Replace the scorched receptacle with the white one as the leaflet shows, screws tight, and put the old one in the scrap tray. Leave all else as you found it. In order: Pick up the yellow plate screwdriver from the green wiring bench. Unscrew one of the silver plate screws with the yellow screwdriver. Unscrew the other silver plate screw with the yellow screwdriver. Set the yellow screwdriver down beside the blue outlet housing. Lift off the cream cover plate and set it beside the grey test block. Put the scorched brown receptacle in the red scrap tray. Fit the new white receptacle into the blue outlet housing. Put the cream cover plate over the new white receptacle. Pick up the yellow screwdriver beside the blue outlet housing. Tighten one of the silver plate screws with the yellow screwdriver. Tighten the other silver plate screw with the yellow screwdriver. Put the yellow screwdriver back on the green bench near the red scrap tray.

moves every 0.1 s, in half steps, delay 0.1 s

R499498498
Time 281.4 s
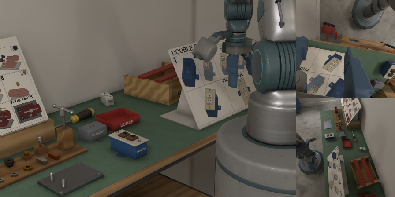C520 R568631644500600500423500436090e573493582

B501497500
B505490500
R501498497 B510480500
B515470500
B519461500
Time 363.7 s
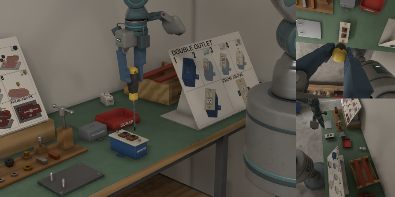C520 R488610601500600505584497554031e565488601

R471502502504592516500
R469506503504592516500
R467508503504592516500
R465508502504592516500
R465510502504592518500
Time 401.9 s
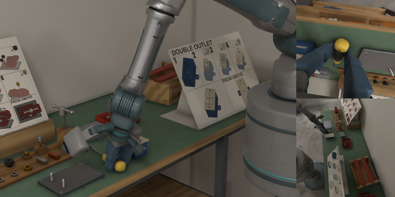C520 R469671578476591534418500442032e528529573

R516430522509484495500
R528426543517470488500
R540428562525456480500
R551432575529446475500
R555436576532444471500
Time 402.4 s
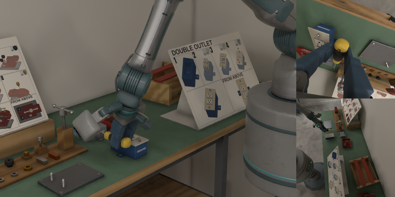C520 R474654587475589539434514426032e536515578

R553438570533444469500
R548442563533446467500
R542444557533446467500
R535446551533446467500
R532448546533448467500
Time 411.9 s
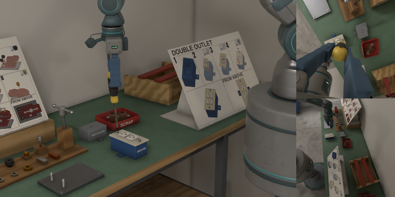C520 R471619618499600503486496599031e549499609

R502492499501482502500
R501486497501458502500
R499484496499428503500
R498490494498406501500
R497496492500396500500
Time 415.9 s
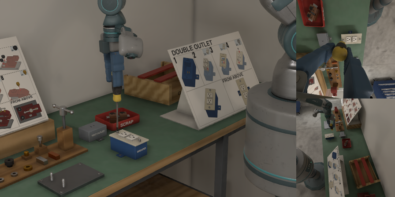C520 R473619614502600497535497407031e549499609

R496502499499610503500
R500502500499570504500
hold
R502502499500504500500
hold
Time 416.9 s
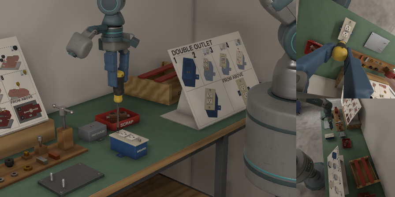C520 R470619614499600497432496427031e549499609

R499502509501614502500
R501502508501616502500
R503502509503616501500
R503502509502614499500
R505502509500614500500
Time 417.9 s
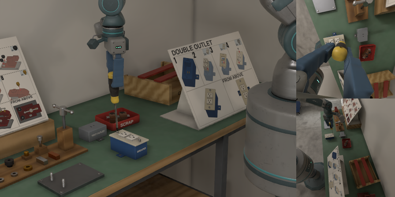C520 R470619618498600503476496597031e549499609

R499484496501434502500
R498492494501406502500
R497496492500396500500
R499496492498394501500
R501496491498394501500
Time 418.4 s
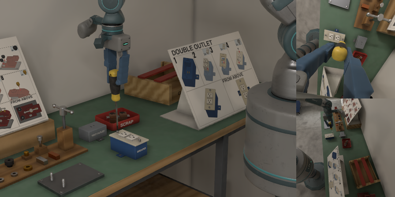C520 R469618617497600502425496566031e550498609

R503496490499394503500
R505496490499394503500
R507496491498394501500
R508496493500394500500
R508498493500394500500
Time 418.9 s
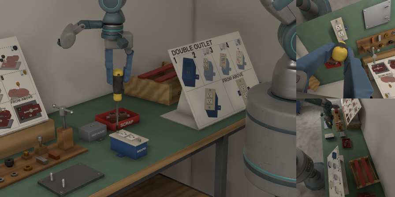C520 R470617614496600498405496470031e550498609

R511498494499394498500
R511496496499394498500
R513496500498394501500
R513496502498394501500
R513496502499394498500
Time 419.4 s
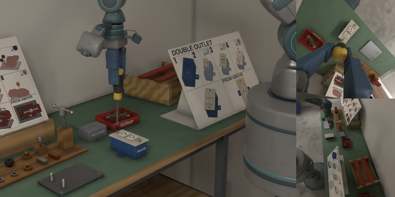C520 R471617613499600496476496403031e550498609

R511498502501392497500
R510498505500392500500
R509496507500394500500
R507496508502394499500
R505498509502394499500
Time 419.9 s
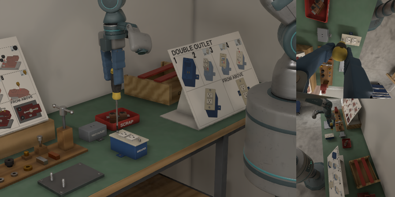C520 R474617614503600497570496429031e550498609

R505498509500394500500
R503498509500398500500
R503504508503420501500
R501512504503454501500
R503510497500522500500
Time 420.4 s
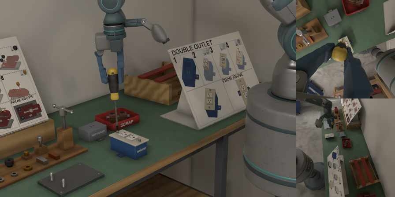C520 R474618617504600501599496514031e550498609

R505504492500584500500
R505502490500612500500
R503502490500616500500
R499502492500616500500
R497502492500616500500
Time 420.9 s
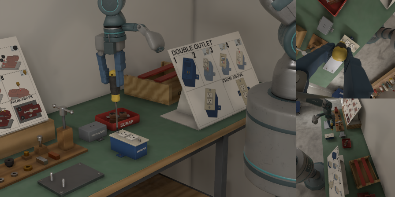C520 R474619615504600499586496450031e549499609

R495502493501618502500
R496502495501618502500
R495500498501618502500
R494500500501616502500
R494500502503616501500
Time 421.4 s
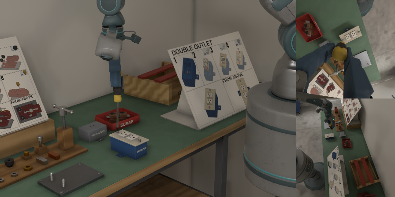C520 R472619613501600496494496400031e549499609

R494500502503618501500
R496500506503618501500
R498500507503616501500
R499500509503616501500
R502500510503618501500
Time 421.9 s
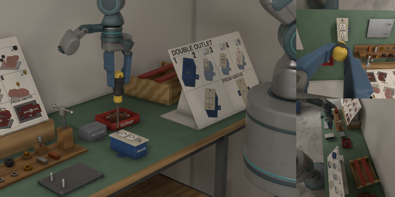C520 R469619614497600497408497460031e549499609

R502500510503618501500
R504500511502616499500
R506500511502616499500
R510500509502618499500
R511500507503618501500
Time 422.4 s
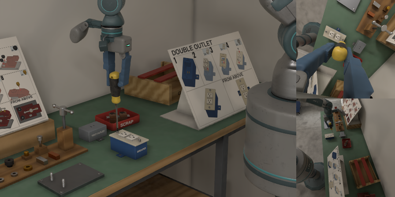C520 R469619617497600501423497564031e549499609

R510500505502608499500
R508500504502568499500
hold
R504500501500504500500
hold
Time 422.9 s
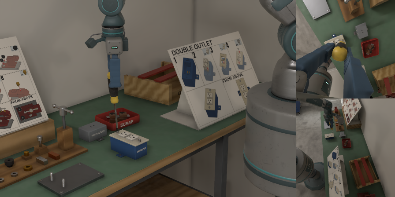C520 R471619618499600503486496599031e549499609

hold
R502492499502482499500
R499484498502458499500
R499486496500428500500
R498492494498406501500
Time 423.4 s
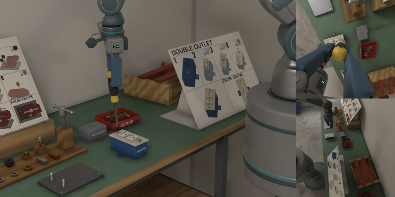C520 R470618618499600504472496596031e549498609

R499496492499396503500
R498496490499394503500
R500496489498394501500
R503496490498394501500
R505498492498394501500
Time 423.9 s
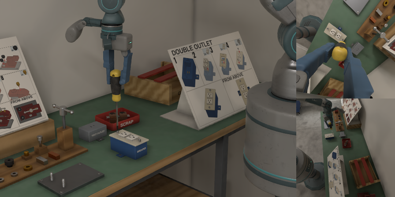C520 R469618616496600501405496531031e550498609

R507496491498394501500
R508496493500392500500
R508496493500392500500
R511496494498394501500
R511496496497394499500
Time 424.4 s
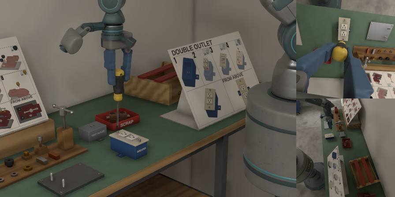C520 R470618614498600498425497434031e550498609

R513496500499394498500
R513498502499394498500
R511498502500394500500
R512496504500394500500
R510496505500394500500
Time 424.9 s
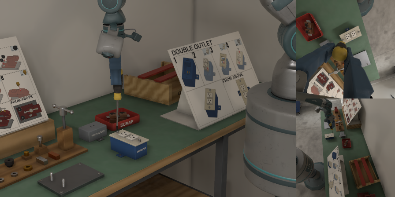C520 R472618613501600496516496401031e550498609

R509496507499394498500
R507498508501392497500
R505498509502392499500
R505496509500394500500
R503498508500398500500
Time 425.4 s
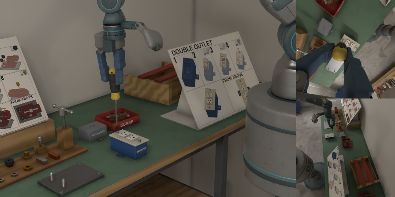C520 R474618615504600499593496463031e549498609

R503506508501420502500
R501514504503454501500
R504508499503522501500
R505502492500586500500
R505502490500614500500
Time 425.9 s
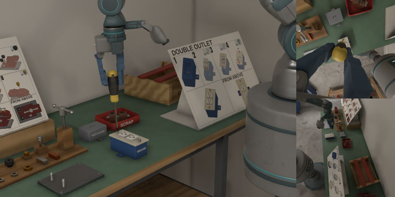C520 R474619617504600502599496511031e549499609

R501502491500618500500
R499502492500620500500
R497502492501620502500
R497502492501620502500
R496502495501620502500
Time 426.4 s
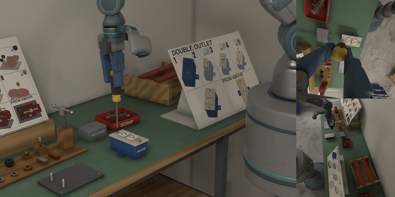C520 R473620614504600498555496417031e548499609

R495502498501620502500
R493502498501610502500
R497502499501568502500
R502502499501526502500
hold
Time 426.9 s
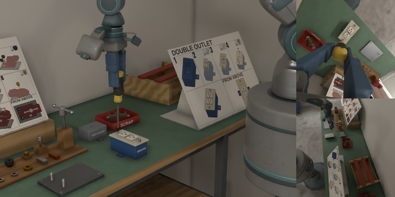C520 R471620613500600496463496407031e548499609

hold
R498502501501548502500
R495502504503598501500
R496502506501614502500
R496502508501616502500
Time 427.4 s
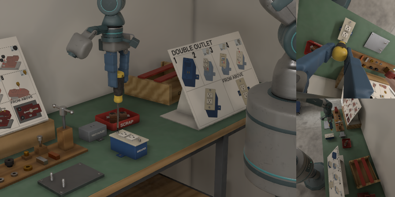C520 R470620613499600497431497427031e549499609

R499502509503616501500
R499502509503616501500
R503502509503616501500
R503502509503616501500
R506502511502616499500
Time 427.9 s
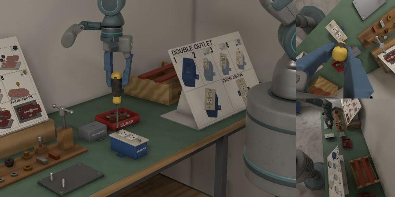C520 R469620616496600500404496527031e549499609

R508502510500616500500
R511502507503614501500
R510500505503604501500
R505492502502548499500
R500484500500484500500
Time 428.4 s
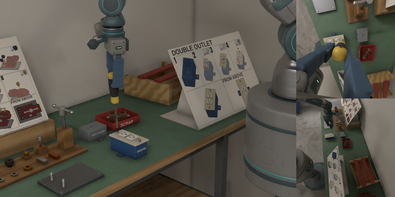C520 R470620618498600504476496597031e549499609

R499486496500434500500
R500492494500406500500
R499496492499396503500
R498496490499394503500
R501496491498394501500
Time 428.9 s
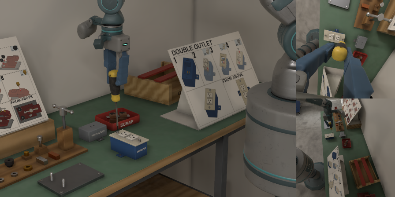C520 R469618617497600502425496566031e550498609

R503496490498394501500
R505496492498394501500
R507496491500394500500
R510496492500392500500
R510496492498392501500
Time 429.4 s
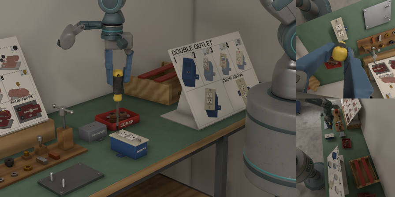C520 R470618614497600498405496470031e550498609

R511496494497394499500
R512498498499394498500
R513498500500394500500
R513496500500394500500
R511496502499394498500
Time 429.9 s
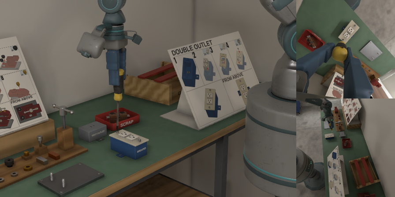C520 R472618613500600496486496401031e550498609

R510496505499394498500
R511498507500394500500
R511498507500394500500
R507496508502394499500
R505496509502394499500
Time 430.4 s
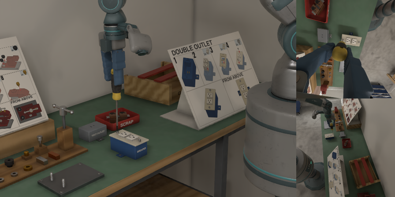C520 R474618615503600498570496429031e550498609

R503496509500392500500
R503498508500398500500
R500506506502420499500
R501514504502454499500
R504510499501522502500
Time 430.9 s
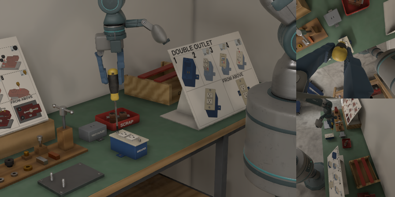C520 R474619617504600502599496514031e549498609

R506502494501584502500
R505502490500610500500
R501502491500616500500
R499502492501618502500
R499502492501618502500
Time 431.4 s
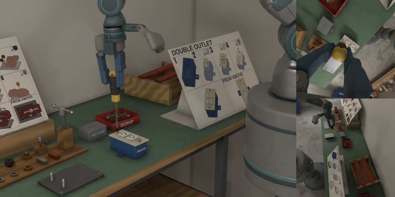C520 R474620615504600499586496450031e549499609

R497502492501616502500
R496502495501616502500
R495502498501618502500
R493502498501618502500
R494502500503616501500
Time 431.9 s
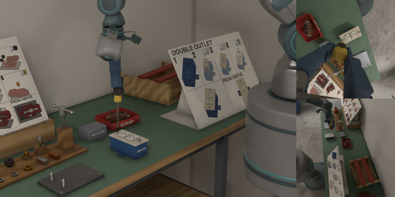C520 R472620613501600496494496400031e549499609

R494502502503616501500
R496502506501618502500
R496500508501618502500
R499500509503616501500
R499500509503616501500
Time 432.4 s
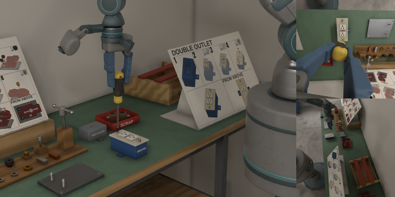C520 R470620614497600497408496461031e549499609

R502500510503618501500
R504500511502618499500
R506500511502616499500
R510500509502616499500
R511500507503618501500
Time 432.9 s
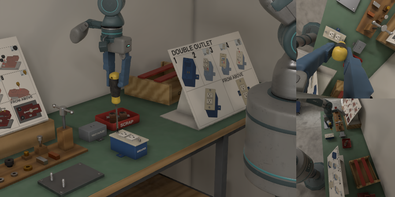C520 R469620617497600501423497564031e549499609

R511500507502610499500
R508500504500568500500
hold
hold
hold
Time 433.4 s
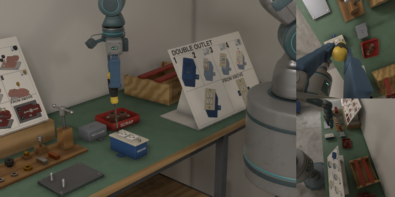C520 R470620618498600503486496599031e549499609

R502492499502482499500
R499486498500458500500
R499486496500430500500
R498490494501406502500
R498494490499396503500
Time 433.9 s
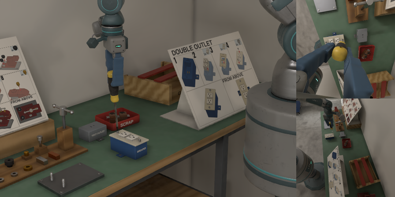C520 R470618618498600503457496590031e549498609

R500496489498394501500
R501498491498394501500
R503498490498394501500
R505496492498394501500
R507496491500392500500
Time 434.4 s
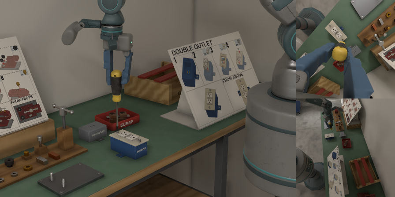C520 R469618615496600499401496511031e550498609

R510496492500392500500
R510496492498394501500
R511496496497394499500
R512498498499394498500
R513498500500394500500
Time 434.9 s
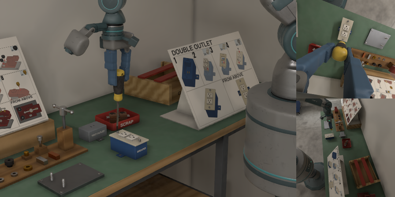C520 R471618613498600496439496421031e550498609

R513496500500394500500
R511496502499394498500
R510496505499394498500
R511498507500392500500
R511496507500392500500
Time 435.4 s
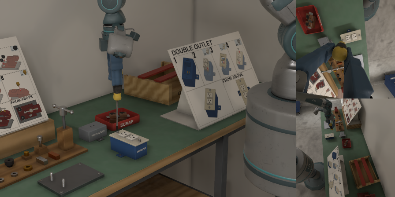C520 R473618614502600497536496407031e550498609

R507496508502394499500
R503496509502394499500
R503498509500394500500
R503498509500398500500
R503506508502420499500
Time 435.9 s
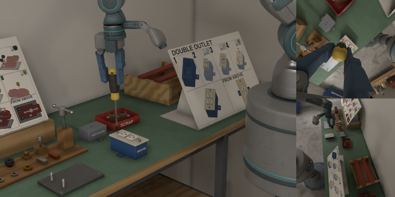C520 R474618616504600500598496482031e550498609

R501512504502454499500
R501510497501518502500
R506502494501578502500
R505502490501604502500
R503502490500610500500
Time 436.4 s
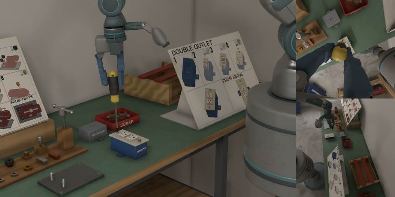C520 R474620616504600501600496493031e549499609

R499502492500610500500
R499502492501610502500
R497502492501610502500
R496502495501608502500
R494502496501608502500
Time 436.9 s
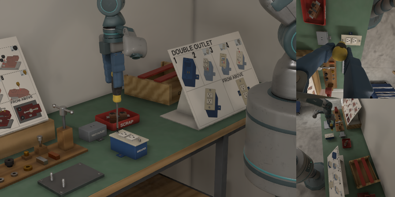C520 R473620614504600498545496411031e548499609

R495502498501610504500
R496502499501610504500
R494502502501610502500
R493502505503610501500
R495502504503610501500
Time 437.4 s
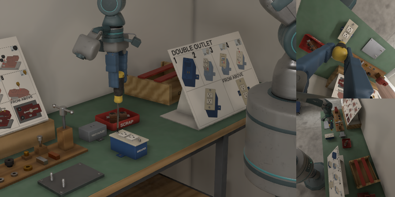C520 R471620613500600496447496415031e548499609

R498502507503610501500
R499502509503604501500
R500502506503566501500
R503502503503526501500
hold
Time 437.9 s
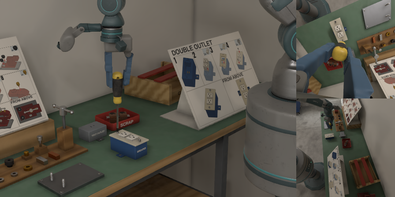C520 R469620614497600498401496486031e548499609

hold
R503502503502532499500
R502502506502562499500
R502502506503572501500
R504502505503568501500
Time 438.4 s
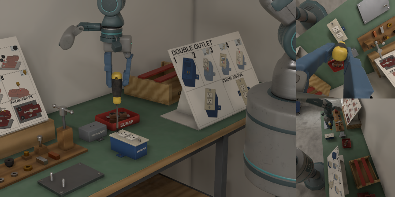C520 R469620615496600499400497509031e548499609

R504502505503546501500
hold
R503502501500508500500
hold
R504502501
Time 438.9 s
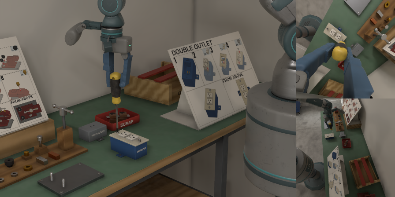C520 R469620616496600500408497538031e548499609

R504500501501502502500
R506492498501486502500
R505482496502464499500
R507478491502428499500
R512484485498402501500
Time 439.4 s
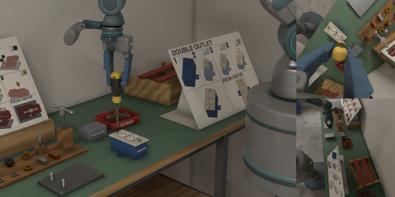C520 R469619616496600500403496526031e549498609

R517490481498392501500
R520492480498390501500
R528494477497390499500
R532494478499390498500
R534494477500390500500
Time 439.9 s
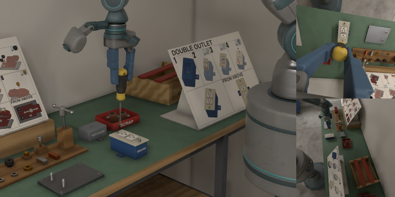C520 R473616611498600497427496432031e553496607

R538494476499390498500
R539496478499390498500
R537496480499390498500
R536496481499390498500
R534496481499390498500
